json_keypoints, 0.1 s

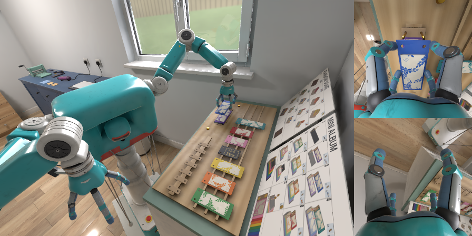R 456 -163 208, -1 -1 -100, 0 100 -1, 126, tips 0 -73 123, 72 0 123, 0 72 123, -72 0 123. L 243 616 78, -1 0 -100, 41 91 -1, 84, tips 0 49 123, 47 0 123, 0 -48 124, -47 0 123. Base. Camera 814 -109 611, -70 44 -56, 60 79 -13
{"right": {"points": [456.8, -161.6, 328.3, 456.0, -235.7, 208.9, 456.1, -89.6, 207.6], "thumb": [0.0, -72.6, 123.2], "index": [72.4, 0.0, 123.3], "middle": [0.0, 72.4, 123.3], "ring": [-72.4, 0.0, 123.3]}, "left": {"points": [244.9, 616.3, 198.5, 264.7, 663.5, 78.1, 221.9, 568.5, 78.9], "thumb": [0.0, 49.4, 123.2], "index": [47.4, 0.0, 123.5], "middle": [0.0, -48.2, 123.6], "ring": [-47.3, 0.0, 123.3]}, "base": [0.0, 0.0, 0.000]}

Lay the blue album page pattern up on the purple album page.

{"right": {"points": [456.8, -161.5, 328.3, 456.0, -235.7, 209.0, 456.0, -89.6, 207.6]}, "left": {"points": [240.1, 625.0, 194.2, 258.3, 665.9, 74.3, 221.5, 584.5, 74.2], "thumb": [0.0, 48.1, 123.5], "index": [43.5, -1.0, 123.4], "middle": [-1.0, -42.2, 123.6], "ring": [-40.3, -1.0, 123.2]}, "base": [-0.1, 0.0, 0.000]}
